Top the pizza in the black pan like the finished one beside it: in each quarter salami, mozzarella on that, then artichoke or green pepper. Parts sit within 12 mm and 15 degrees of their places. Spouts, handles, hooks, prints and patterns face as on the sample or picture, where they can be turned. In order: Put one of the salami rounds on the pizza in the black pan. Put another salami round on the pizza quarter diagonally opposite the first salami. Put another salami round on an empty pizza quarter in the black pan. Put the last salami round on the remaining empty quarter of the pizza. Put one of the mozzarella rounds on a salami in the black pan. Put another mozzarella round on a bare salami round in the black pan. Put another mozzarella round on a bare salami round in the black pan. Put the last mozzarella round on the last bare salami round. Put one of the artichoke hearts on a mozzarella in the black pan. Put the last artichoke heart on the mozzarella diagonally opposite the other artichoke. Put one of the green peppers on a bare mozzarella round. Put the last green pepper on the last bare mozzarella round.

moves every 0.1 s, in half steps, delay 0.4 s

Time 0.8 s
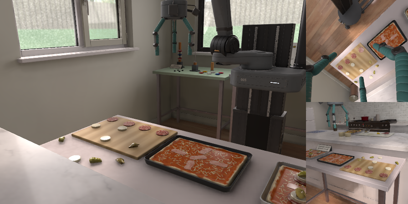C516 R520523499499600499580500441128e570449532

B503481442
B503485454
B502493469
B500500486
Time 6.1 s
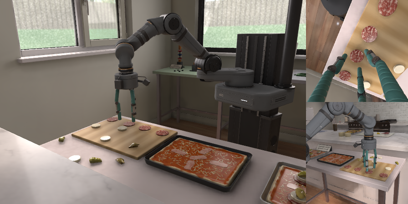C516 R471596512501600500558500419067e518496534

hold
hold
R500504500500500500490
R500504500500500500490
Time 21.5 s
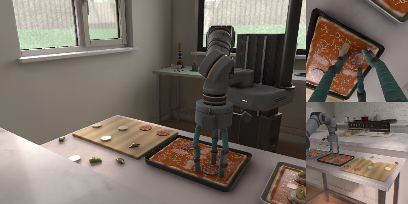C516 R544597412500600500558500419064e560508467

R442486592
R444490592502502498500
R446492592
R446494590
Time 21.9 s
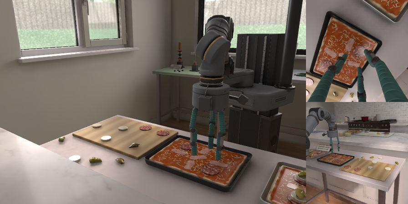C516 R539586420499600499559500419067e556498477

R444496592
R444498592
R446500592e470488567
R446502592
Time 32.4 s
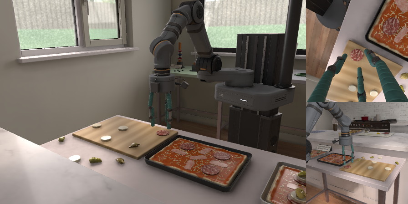C516 R510592484500600500555500417067e541483521

R500508500
hold
R500502500500500500490
R500502500500500500490
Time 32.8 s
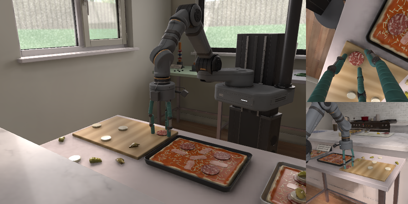C516 R510600484500600500555500417067e538487518

R500502502500500500482
hold
hold
hold
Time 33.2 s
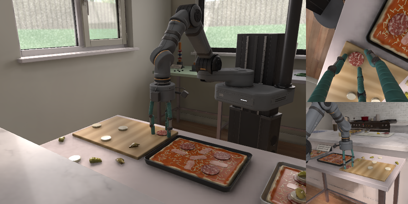C516 R510600484500600500555500417064e538487518

hold
hold
hold
hold
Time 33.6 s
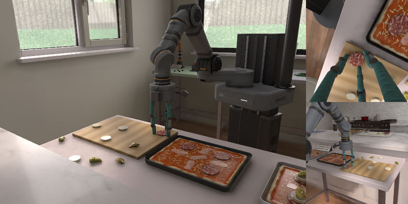C516 R510600484500600499555500417056e538487518

hold
hold
R498490500
R500474498
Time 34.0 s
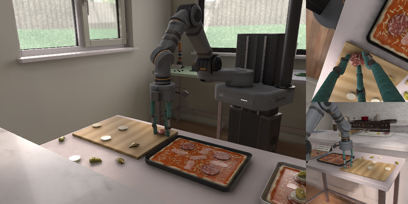C516 R510600484500600499555500417048e538487518

R501452484
R505442464
R508458433
R509480411
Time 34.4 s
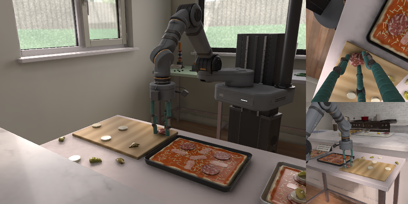C516 R509597484500600500555500417048e539486519

R511496398
R513500398
R513504400
R512508400
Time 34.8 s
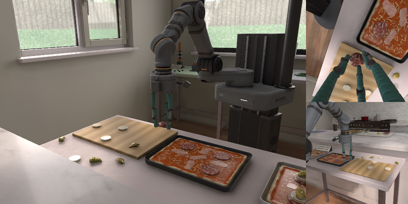C516 R511588474500600500555500417048e541484516

R510514400
R510516404
R510516423
R506514446
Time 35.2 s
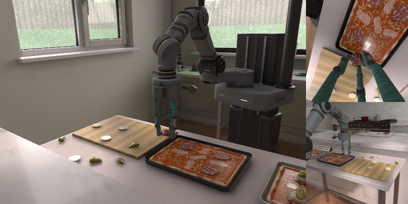C516 R514589452501600500555500417048e542491500

R501514471
R498512490
R500508498
hold
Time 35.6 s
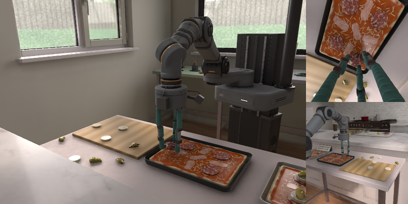C516 R516592434501600501555500417048e543501484

hold
hold
R502508500
R504516499
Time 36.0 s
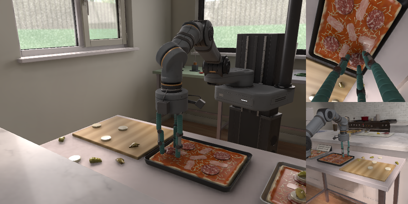C516 R516594431500600500555500417048e543504481

R504520499
R500518500
R500514500
R500508500500500500516
R500504500
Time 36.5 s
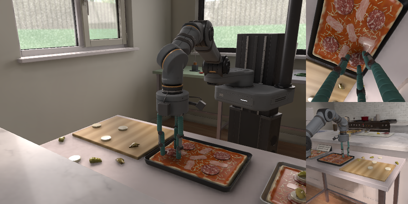C516 R517596431500600500556500417048e543505480

hold
hold
hold
hold
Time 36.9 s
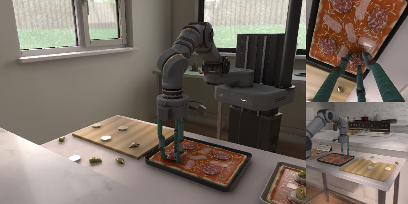C516 R517599431500600500555500417051e543506480

R500498500
R500484500
R498464502
R492444512
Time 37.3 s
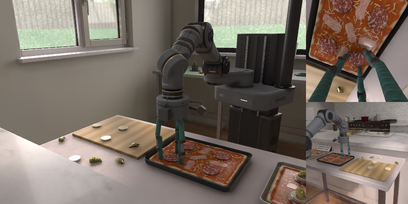C516 R517599431500600500555500417064e543506480

R482434524500500500491
R461448550
R443472576
R433488588
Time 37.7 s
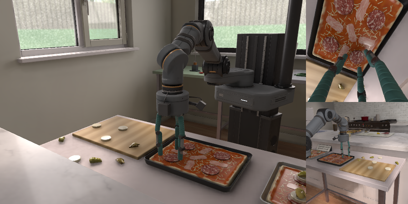C516 R516592432500600500555500417064e543502482

R433490588
R435494588502502500500
R435496588
R433500588e462502558
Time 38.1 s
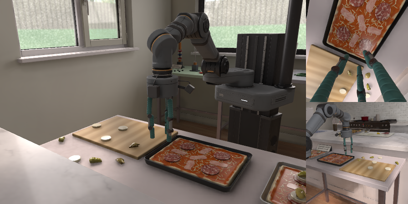C516 R505584446500600499556500417055e538496493

R433502588500502500500
R436506590
R435510588
R435514586
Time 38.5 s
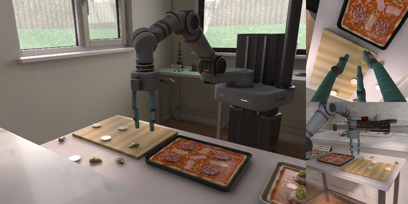C516 R491583465500600500555500416055e531494505

R436514583
R444512572500502500500
R459512555
R477514529
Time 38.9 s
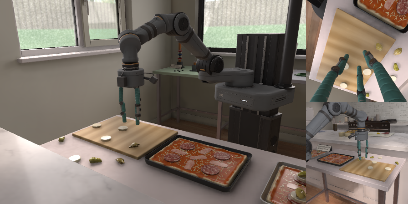C516 R478585482500600500554500416055e525495514

R490516510
R498510502
hold
hold
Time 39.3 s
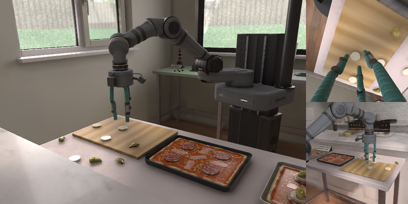C516 R467588496501600500554499416055e517499523

hold
R500500498
hold
R498508500
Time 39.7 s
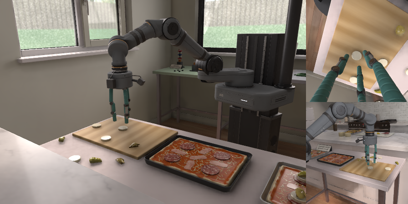C516 R467589497500600500554500416055e517499523

R496524501
R496536501
R496542501
R498534500
R500522500
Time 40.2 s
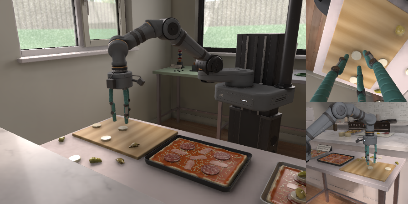C516 R467590496500600500554500416055e516499523

R500512500
hold
hold
hold
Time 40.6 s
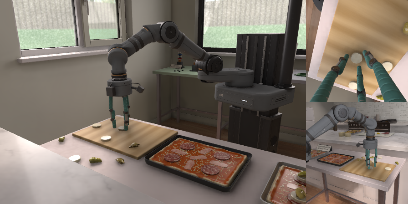C516 R466598497500600500554500416055e514503522

R500500500500500500484
hold
hold
hold
hold
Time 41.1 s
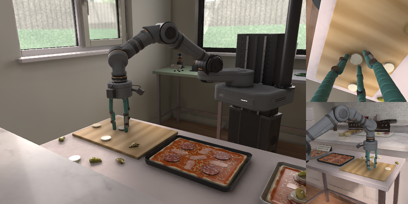C516 R466599497500600500554500416055e514503522

hold
hold
hold
R500484500
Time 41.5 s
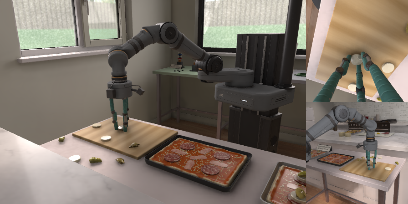C516 R466599497500600500554500416039e514503522

R504466497
R513450485
R529444468
R549458446
R566480430
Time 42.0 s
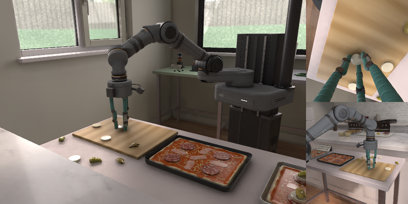C516 R466596497500600500553500416039e515502523

R571490421
R571492421
R571492423
R571494423
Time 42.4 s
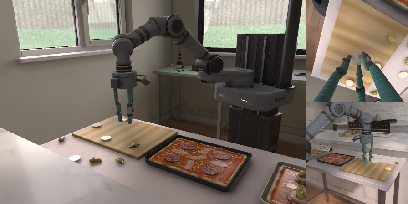C516 R476587486500600500554500416039e522495518

R573496423
R573498421
R571500421e534506455
R571502421500500500500e534510453
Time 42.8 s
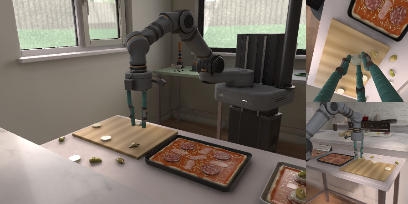C516 R491586469500600500553500415039e531492508

R569502424e535510451
R571502421e537510448
R571504421e537514446
R571506421e537518446
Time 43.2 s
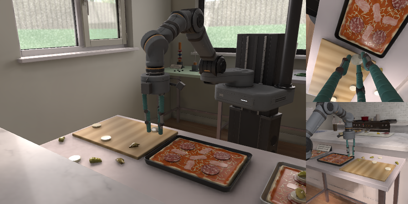C516 R505585454500600500553500415039e537492500

R571510423
R571510421
R571512421
R567512426
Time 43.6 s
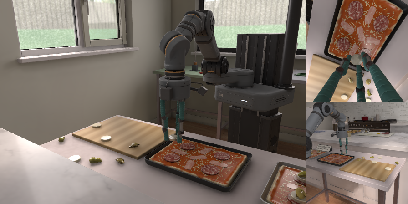C516 R522586435500600500553500415039e547496486

R557510438
R542510453
R521512474
R508512490
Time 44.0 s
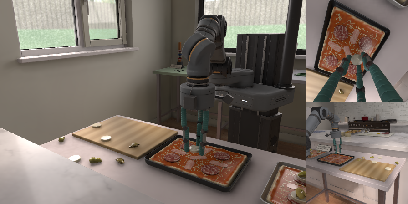C516 R536588421501600500553500416039e554501476

R500508498
hold
hold
hold
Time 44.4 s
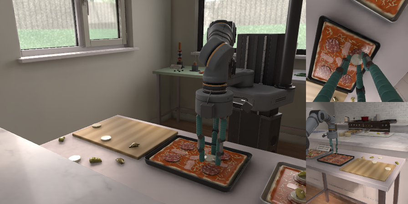C516 R544591412500600500553500415039e560506467

hold
R500510500
R500518500
R500522500
R500520500
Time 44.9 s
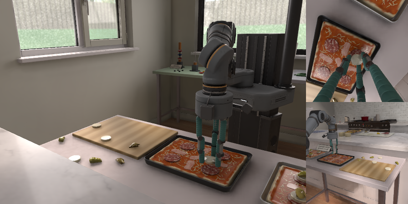C516 R544592412501600500554500416039e560506467

R500516500
R498510500500500500513
hold
hold
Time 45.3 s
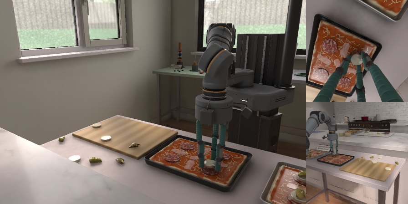C516 R544596412501600500553500416039e560508467

R500500500
hold
hold
R500498500
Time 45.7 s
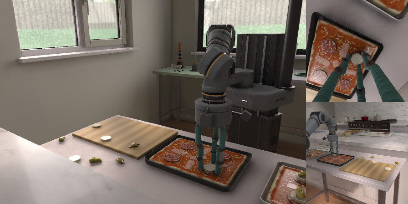C516 R544597412501600500553500416051e559508467

R500482500
R498464500
R487444507500498502500
R471436518500496502514
R442452538499494504500
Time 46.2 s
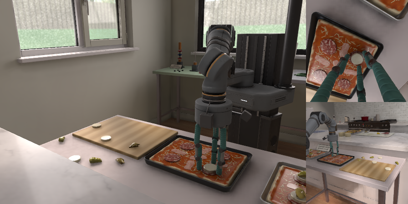C516 R544597412501600500553500415052e559508467

R417476555499492504500
R406490561499492504500
R403492559499492504500
R406494561499490506500
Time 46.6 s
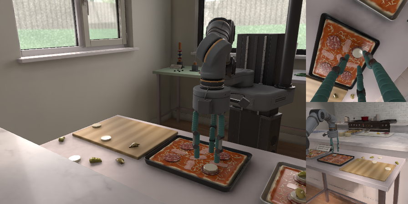C516 R539585414499600499555500417055e557502472

R406494561499490506500
R406496561499490506500
R406498561499492506500
R406502561499492506500
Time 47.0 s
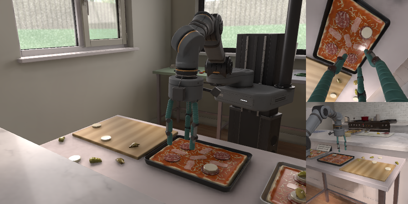C516 R519582427495600498560501420066e547498482

R405504559499492506500
R403504559499490506500
R405506559499490506500
R406508561499492506500
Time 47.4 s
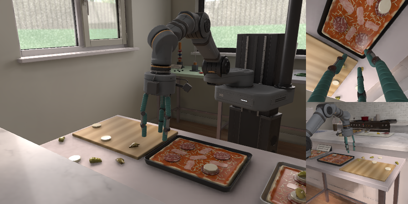C516 R498582441491600496566503425066e538497491

R405510559499492506500
R405512559499492506500
R409514556499492506500
R422512548499492506500
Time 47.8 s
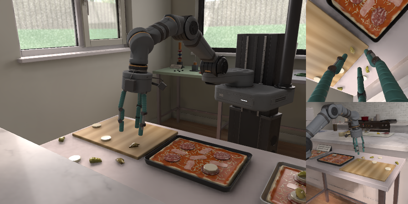C516 R480583452488599495570505429066e530500497

R440510536499494506500
R463512521
R483514507
R494508499500500502500
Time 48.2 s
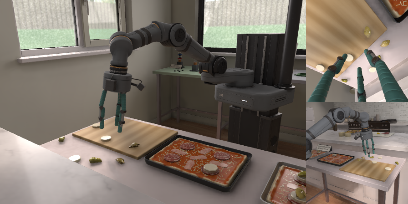C516 R458586466484598494575508434066e517509505

hold
hold
hold
R498518500
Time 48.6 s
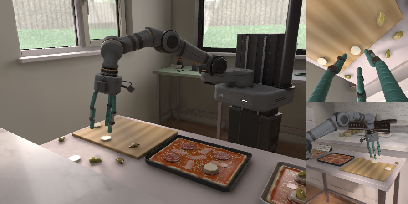C516 R451588470482598493576509436066e514512506

R496534501
R494542499
R493538497
R495528497
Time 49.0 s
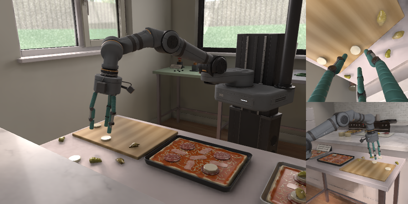C516 R451588470481598493576510436066e514512506

R498518498
hold
hold
hold
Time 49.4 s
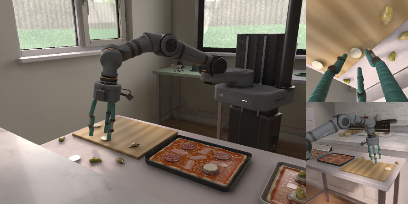C516 R450596470482598493576510436066e513515506

R500500498500500500480
hold
R500500500
hold
hold
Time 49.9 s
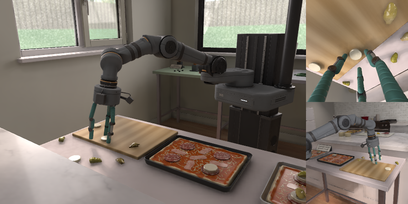C516 R449598470481598493576510436066e512517505

hold
hold
hold
R500486500
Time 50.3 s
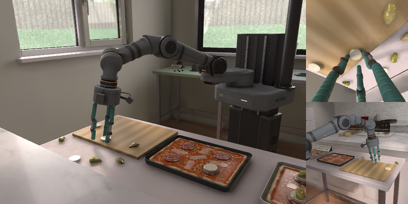C516 R449598470481598493576510436046e512517505

R502468500
R517450493
R538444487e525454505
R567458477
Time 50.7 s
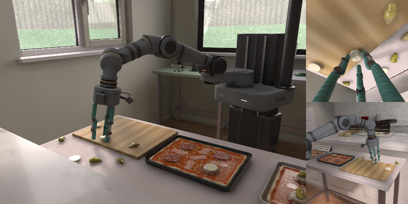C516 R449598470481598493576510436046e512517505

R588478471
R599490465
R601492464
R598492467
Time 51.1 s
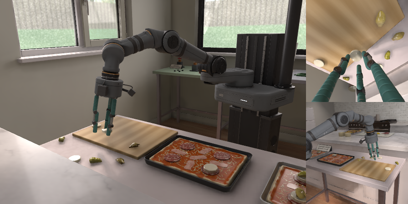C516 R455588467481598493576510436046e518506506

R598494467
R599496465
R599498465
R599500465
